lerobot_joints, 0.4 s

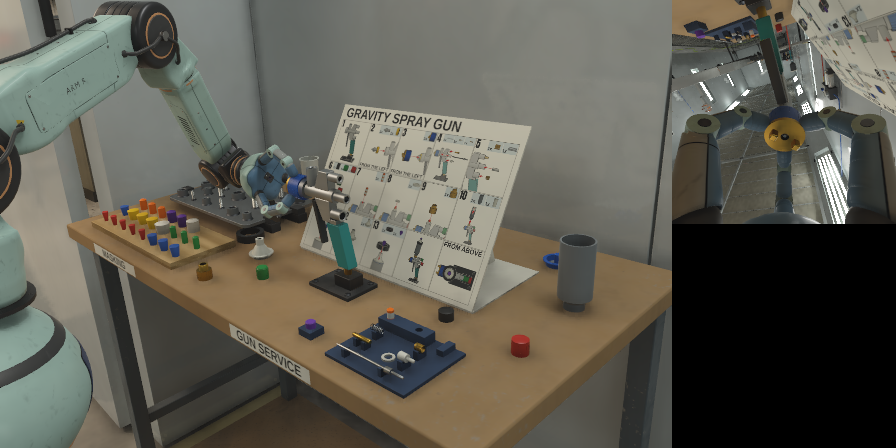R joints -25 58 82 -70 106 107, 484 -6 945, -2 -100 0, 70 -1 71, 36, tips 0 -26 132, 23 14 132, -22 13 132. Torso joints 260. Base. Camera -170 -836 1268, 62 70 -35, 73 -68 -7
{"j1.pos": -24.6, "j2.pos": 58.5, "j3.pos": 81.7, "j4.pos": -69.7, "j5.pos": 105.8, "j6.pos": 107.0, "grip.pos": 26, "thumb_x.pos": 0.0, "thumb_y.pos": -25.6, "thumb_z.pos": 132.2, "index_x.pos": 23.1, "index_y.pos": 14.2, "index_z.pos": 132.4, "middle_x.pos": -22.4, "middle_y.pos": 13.2, "middle_z.pos": 131.9, "t1.pos": 259.6, "forward.pos": 0.0, "left.pos": 0.0, "turn_left.pos": 0.0}

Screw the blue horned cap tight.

{"j1.pos": -24.6, "j2.pos": 58.6, "j3.pos": 81.6, "j4.pos": -69.8, "j5.pos": 105.9, "j6.pos": 158.8, "grip.pos": 16, "thumb_x.pos": 0.0, "thumb_y.pos": -25.1, "thumb_z.pos": 131.7, "index_x.pos": 22.2, "index_y.pos": 13.3, "index_z.pos": 131.9, "middle_x.pos": -21.3, "middle_y.pos": 12.8, "middle_z.pos": 131.4, "t1.pos": 259.6, "forward.pos": 0.0, "left.pos": -0.1, "turn_left.pos": 0.0}
